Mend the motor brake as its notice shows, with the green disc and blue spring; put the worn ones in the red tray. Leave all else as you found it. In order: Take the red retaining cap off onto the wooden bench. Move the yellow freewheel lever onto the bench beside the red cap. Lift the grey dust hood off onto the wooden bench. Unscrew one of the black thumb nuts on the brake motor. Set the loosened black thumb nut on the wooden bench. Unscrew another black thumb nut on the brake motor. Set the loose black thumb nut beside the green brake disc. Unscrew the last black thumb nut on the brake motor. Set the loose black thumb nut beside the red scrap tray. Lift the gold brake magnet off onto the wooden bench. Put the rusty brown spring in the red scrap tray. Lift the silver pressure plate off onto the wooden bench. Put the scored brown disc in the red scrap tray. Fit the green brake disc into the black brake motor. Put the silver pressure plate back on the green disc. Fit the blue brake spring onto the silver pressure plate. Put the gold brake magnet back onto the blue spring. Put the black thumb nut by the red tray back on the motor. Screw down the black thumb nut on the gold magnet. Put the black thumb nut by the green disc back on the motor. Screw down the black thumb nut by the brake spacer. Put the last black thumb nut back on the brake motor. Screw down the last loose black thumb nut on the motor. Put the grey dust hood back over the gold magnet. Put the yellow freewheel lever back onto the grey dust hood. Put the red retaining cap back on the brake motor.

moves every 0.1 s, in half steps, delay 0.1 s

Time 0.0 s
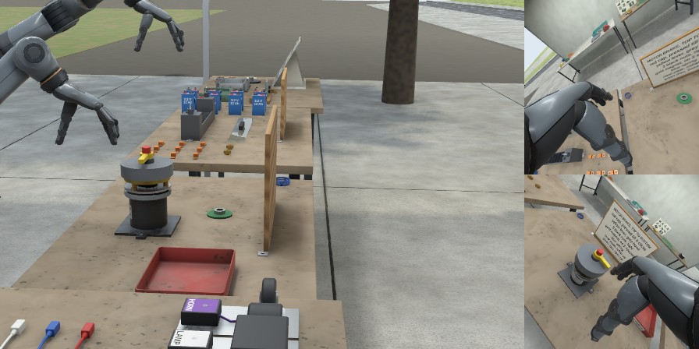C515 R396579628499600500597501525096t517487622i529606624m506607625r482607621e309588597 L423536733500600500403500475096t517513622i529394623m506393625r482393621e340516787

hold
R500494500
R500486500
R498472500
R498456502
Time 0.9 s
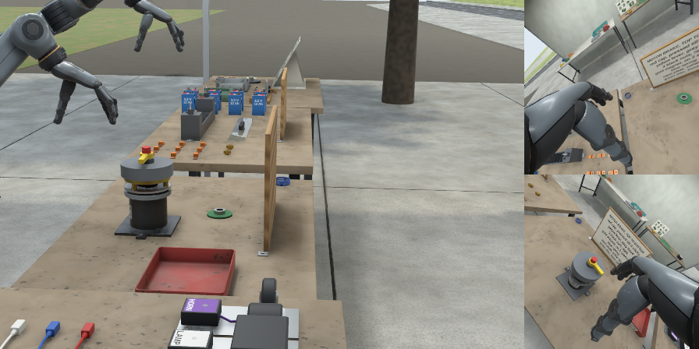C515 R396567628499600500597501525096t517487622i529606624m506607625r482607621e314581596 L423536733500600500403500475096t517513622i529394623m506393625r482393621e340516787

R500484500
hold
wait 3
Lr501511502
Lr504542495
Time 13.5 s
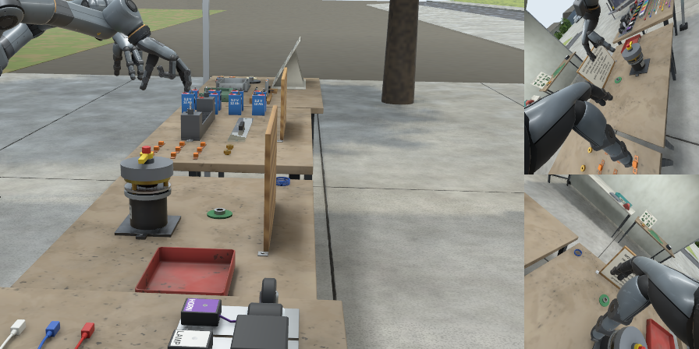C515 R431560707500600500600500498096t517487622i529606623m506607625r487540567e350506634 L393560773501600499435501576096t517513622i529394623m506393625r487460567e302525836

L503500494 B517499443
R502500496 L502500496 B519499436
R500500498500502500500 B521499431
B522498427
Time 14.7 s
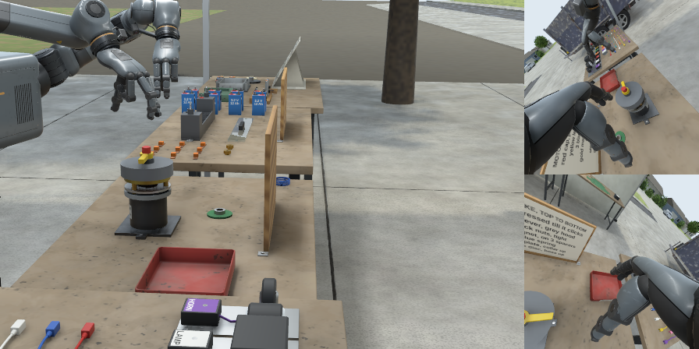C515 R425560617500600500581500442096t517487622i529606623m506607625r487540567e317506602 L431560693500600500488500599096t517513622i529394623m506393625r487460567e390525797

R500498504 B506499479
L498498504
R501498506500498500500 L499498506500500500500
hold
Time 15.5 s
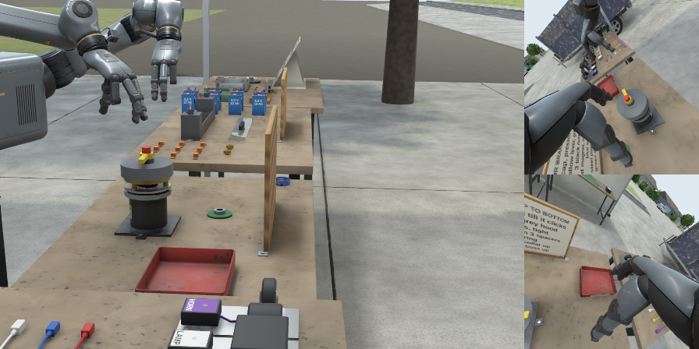C515 R421560608500600500578500437096t517487622i529606623m506607625r487540567e312506600 L432560684500600500495500600096t517513622i529394623m506393625r487460567e398525790

hold
R503504492t500502501i500498501m500498500 L497504488t500498501i500502501m500502500 B500500500
R508510479t500507502i499493501m500492500 L493510473t500493502i499507501m500508500
R518520460t500511502i499489501m500488500 L491520447t500489502i499511501m500512500
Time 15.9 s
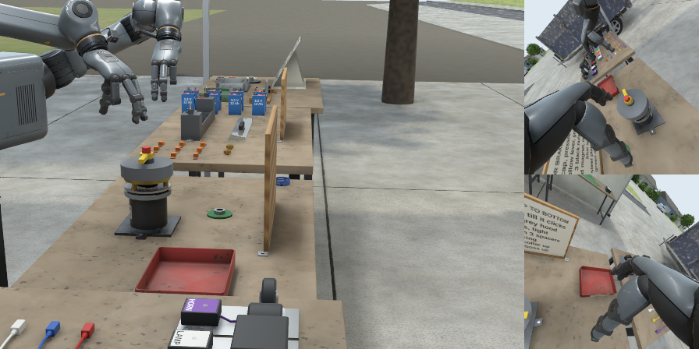C515 R422560607500600500578500437096t517487622i529606624m506607625r487540567e312506600 L432560683500600500495500600096t517513622i529394624m506393625r487460567e399525789

R527526447t500510501i499488500m500488500 L487528425t500490501i499512500m500512500
R528532441t500512500i499489500m500488500 L483534409t500488500i499511500m500512500
R526530441t500510500i499488500m500488500 L483538405t500490500i499512500m500512500e531496427
R520522456498502500500t500510500i499488500m500488500 L482542417t500490500i499512500m500512500e524498433
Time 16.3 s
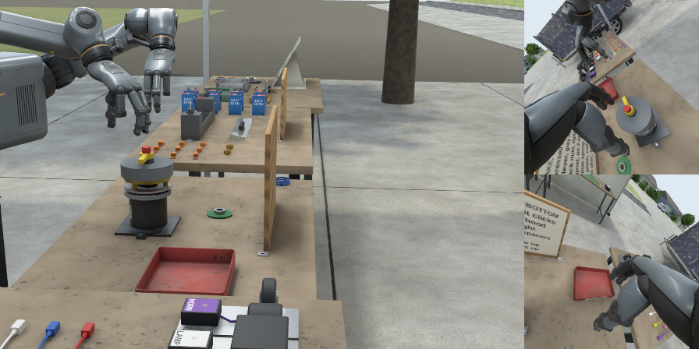C515 R427566597500600501578501437075t517500624i528591625m506593625r487540567e316509598 L429566668500600500495500600075t517500624i528409625m506407625r487460567e405526778

R512512475t500512500i499488500m500488500 L486542435t500488500i499512500m500512500e519504446
R505504491t500511500i499488500m500488500 L493536465t500489500i499512500m500512500
R500500500t500510500i500495500m500495500 L497528488t500490500i500505500m500510500
Rt500508500i500495500m500495500 L498516500t500491500i500505500m500505500
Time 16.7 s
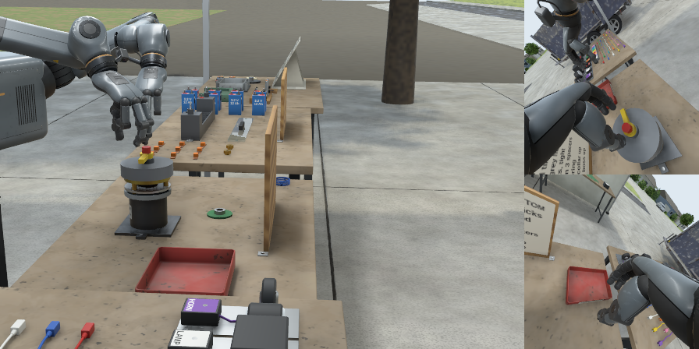C515 R430569590500600500577500436047t517514624i526576625m506577625r487540567e319511598 L426575654500600501495499600047t517486624i526424625m506423625r487460567e409526766

Rt500503499i500497499m500497499 Lt500498499i500503499m500502499r500500499
Rt501517496i499488498m500488497r500501498 Lt501483496i499512498m500509497r500500498
Rt500502500i500499500m500498500r500501500 Lt500498500i500501500m500501500r500499500
Rt501511498i500495499m500496499r500500499 L502502500t500490498i500503499m500504499r500500499
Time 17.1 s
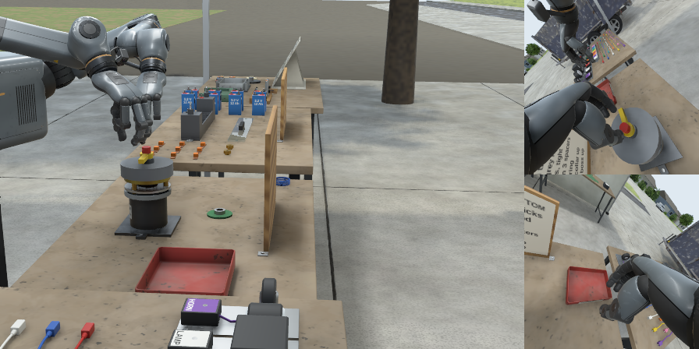C515 R430569590500600500577500436031t517523623i526570624m506571624r487540566e319511598 L426577653500600500495500600031t517478623i526430624m506430624r487460566e410527766

Rt499494502i500505501m500504502r500500501 L502508502494502501500t499506502i500495501m500496502r500500501
Rm500503501 L502516502490502499500
Rr500500501 L500530504492502499500m500497501
Rt500497500 L500542502496500500500t500502500
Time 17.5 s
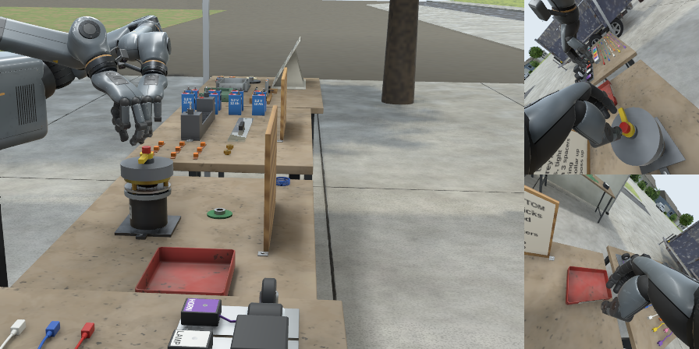C515 R430569590500600500577500436028t517525623i526570624m506570624r487541566e319511598 L426579653500600496496504600029t517475623i526430624m506430624r487460566e410528768

L500542500498500500500
L500534498
L500524500
L500514500
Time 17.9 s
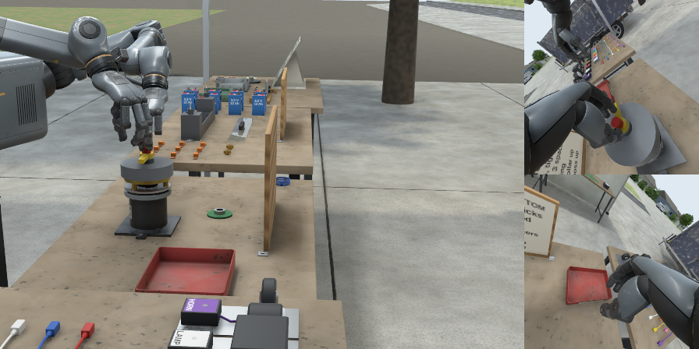C515 R430569590500600500577500436033t517522623i526571625m506572625r487541567e319511598 L426588654500600494496506600031t517477624i526429625m506429624r487460567e411532769

hold
L498502500
Lt500497500i500503500m500503500e498494498
Lt500495500i500505500m500505500
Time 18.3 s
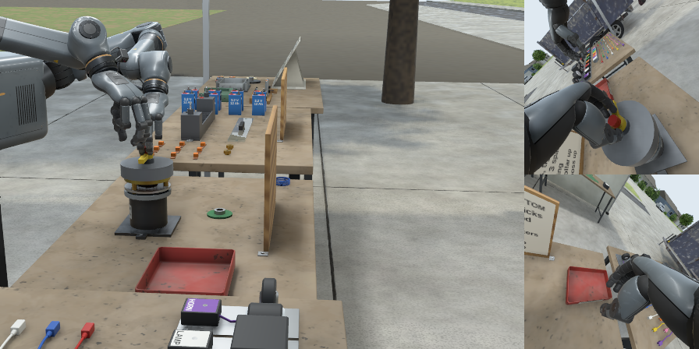C515 R430569590500600500577500436033t517522623i526571625m506572625r487541567e319511598 L426590654500600494496506600032t517477623i526429625m506429624r487460567e411533769

hold
Lt500496500i500505500m500505500
Lt500496500i500505500m500505500
Li500505500m500505500
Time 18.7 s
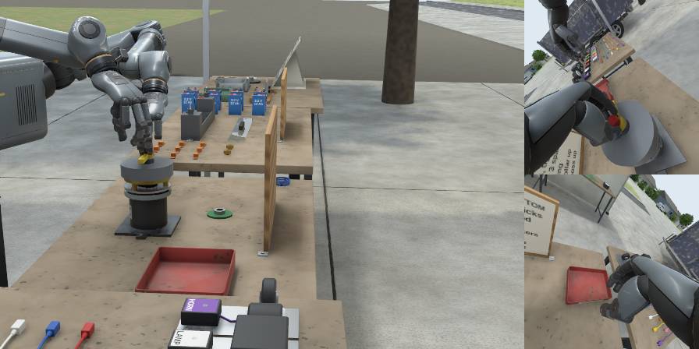C515 R430569590500600500577500436033t517522623i526571625m506572625r487541567e319511598 L426590654500600494496506600022t517473624i525434625m506434625r487460567e411532768

Lt500496500i500505500m500505500
Lt500501500m500505500
Li500501500m500505500
Lt501490497i500505498m500503498
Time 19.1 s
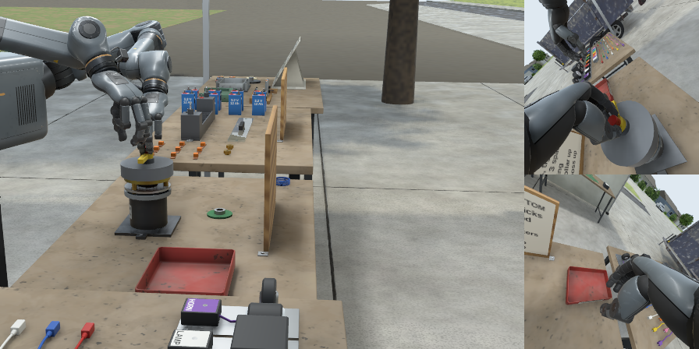C515 R430569590500600500577500436033t517522623i526571625m506572625r487541567e319511598 L426590654500600494496506600016t517471624i525437625m506439625r487460567e411532769

L500502502t503474491i499512496m500509495r500500497
Lt505462483i498519492m500515491
Lt505460481i498521492m500517491r500500497
Lt505462482i498521491r500500497
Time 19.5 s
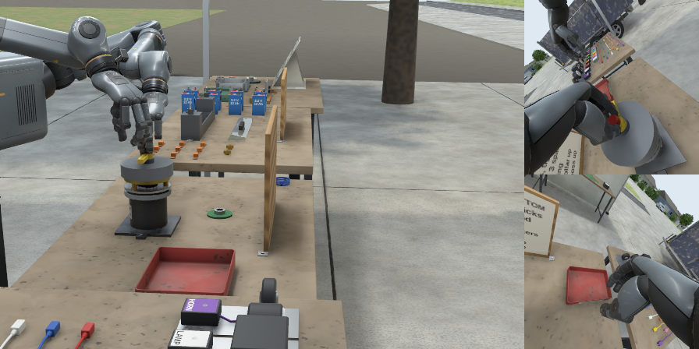C515 R430569590500600500577500436033t517522623i526571625m506572625r487541567e319511598 L426590654500600494496506600013t517469623i525438625m506441624r487460565e411532769

Lr500500497
Lr500500497
Li498521491r500500497
hold
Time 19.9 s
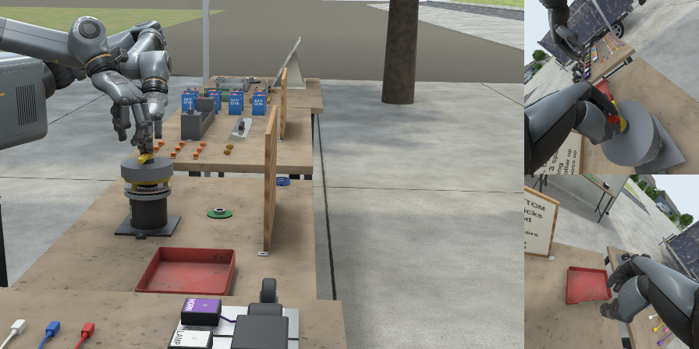C515 R430569590500600500577500436033t517522623i526571625m506572625r487541567e319511598 L426590654500600494496506600011t517468623i525439625m506441624r487460561e411532769

L502498500r500499497
L502496500
L502494500
L502492500r500499499
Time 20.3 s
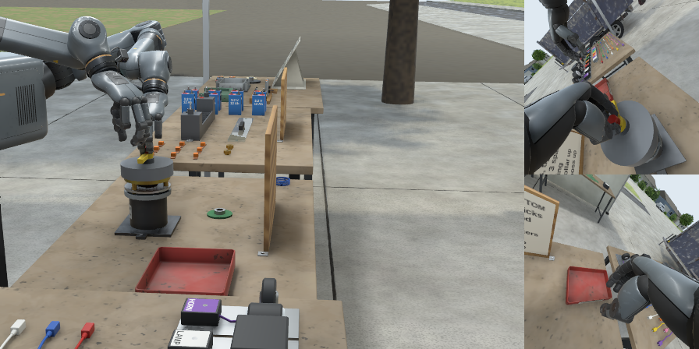C515 R430569590500600500577500436033t517522623i526571625m506572625r487541567e319511598 L426590654500600494496506600011t517468623i525439625m506441624r487459558e411532769

L502490500
hold
hold
hold
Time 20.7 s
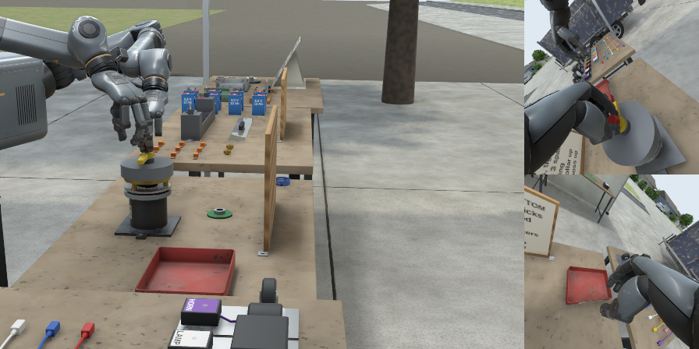C515 R429569590500600500577500436033t517522623i526571625m506572625r487541567e319511598 L426588654500600494496506600011t516468623i525439624m506441624r487458557e411532769

hold
L500496500t505468485i499517493m500515492r500499499
L502490500t505472488i499515494m500513493
L502478500t504475490i499514495m500511494
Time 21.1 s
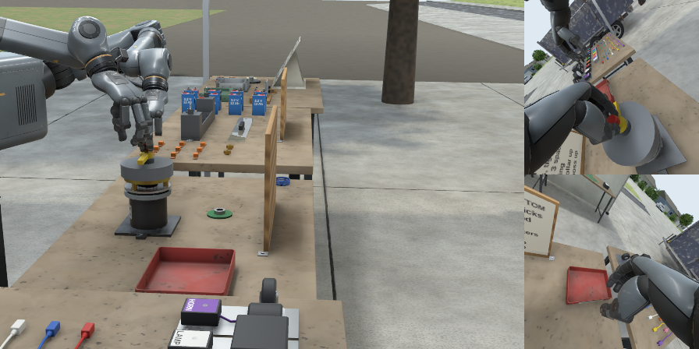C515 R430569590500600500577500436033t517522623i526571625m506572625r487541567e319511598 L426588654500600494496506600011t516468623i525439624m506441624r486458556e411531769

L498472496t504477491i499513495m500510495
L486478479t504478492i499512496m500510496
L476490458t504479493m500509496
L464514435502500500500t504480493e508490439
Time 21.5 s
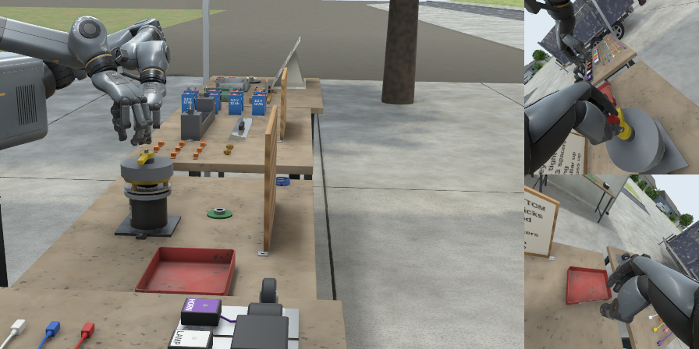C515 R430569590500600500577500436033t517522623i526571625m506572625r487541567e319511598 L425583651500600494496506600012t516468623i525439624m506441624r486457556e410530767

L456540420504500500500i499511496
L456560420t503480493m500508496
L459570426502500500500t503481494m500508497
L461578431e504526421
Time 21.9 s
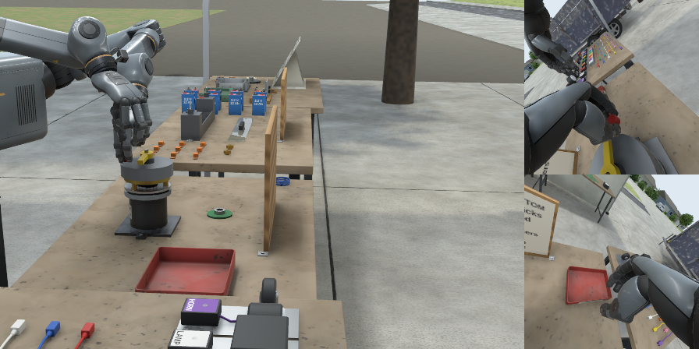C515 R429569590500600500577500436033t517522623i526571625m506572625r487541567e319511598 L415593634500600497497503600012t517468623i525439624m506441624r486457556e413530751

L463580433500500500500e501532422
L463580433500500500500e497540422
L461582433e491544423
L464582435502500500500
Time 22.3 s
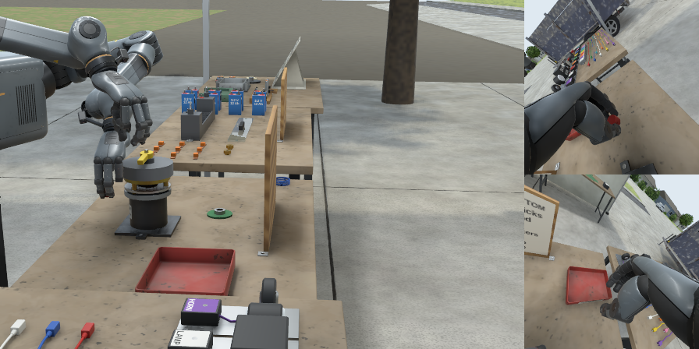C515 R430569590500600500577500436033t517522623i526571625m506572625r487541567e319511598 L407610619500600498497502600012t517469623i525439624m506441624r486457556e413537734

L464580437
R500498500 L469576445i499510497
L476572456500498500500
L488556475
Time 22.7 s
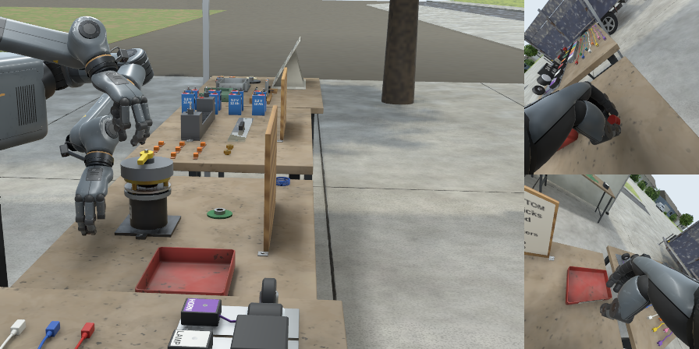C515 R430569590500600500577500436033t517522623i526571625m506572625r487541567e319511598 L400627606500600500497500600012t517469623i525439625m506441624r486457556e408549718

L495538490t502481494e493520487
L500518498
hold
hold
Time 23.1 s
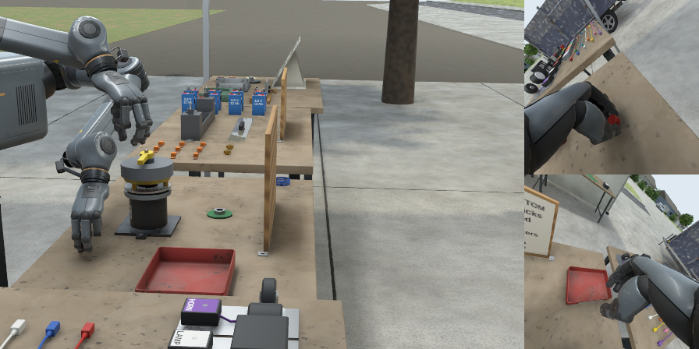C515 R430569590500600500577500436033t517522623i526571625m506572625r487541567e319511598 L399634604500600500496500600012t516469623i525439625m506441624r486457556e406554713

hold
L500510502
L500518502
L500520500
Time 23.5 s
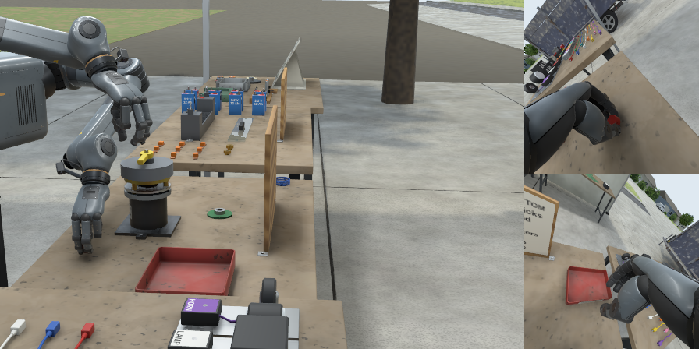C515 R430569590500600500577500436033t517522623i526571625m506572625r487541567e319511598 L399636604500600500496500600012t516469623i525439625m506441624r486457556e406555713

L500516500
L500510500
hold
hold
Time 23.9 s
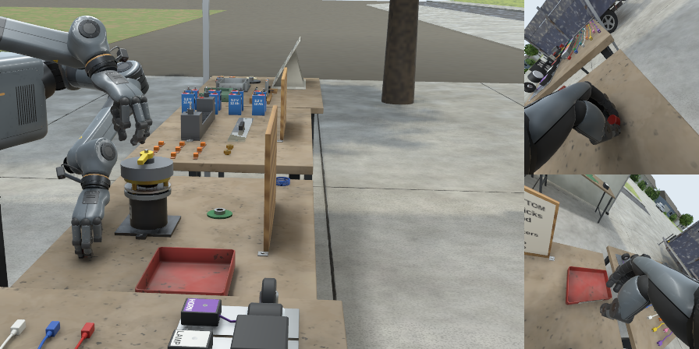C515 R429569590500600500577500436033t517522623i526571625m506572625r487541567e319511598 L398638604500600500496500600012t516469623i525439625m506441624r486457556e406557712

hold
L500504502t502490497i500505498m500504498
L500500502t500499500i500500501m500501500
Lt500501500i500499500m500499500
L500498500t500502500i500499500m500499500
